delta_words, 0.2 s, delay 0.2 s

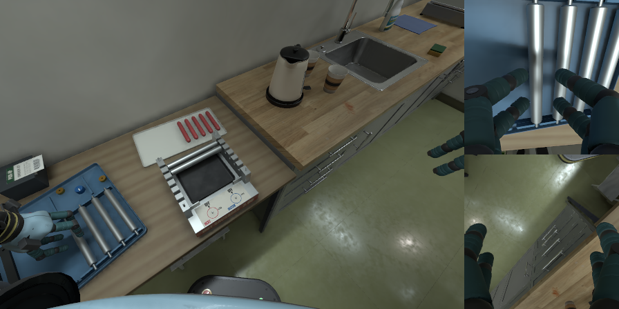R 408 276 170, 0 100 0, -96 0 29, 112, tips 19 -66 131, 19 66 131, -19 66 131, -19 -66 131. L -425 547 138, 15 98 15, 68 -21 70, 27, tips 19 22 131, 19 -22 131, -19 -22 131, -19 22 131. Base. Camera 1347, 0 81 59, 100 0 0

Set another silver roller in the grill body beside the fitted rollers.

R right 0r500500500 L right 2 down 3 tipaway 0 open 1t500499500i500500500m500500500r500499500 B500500500
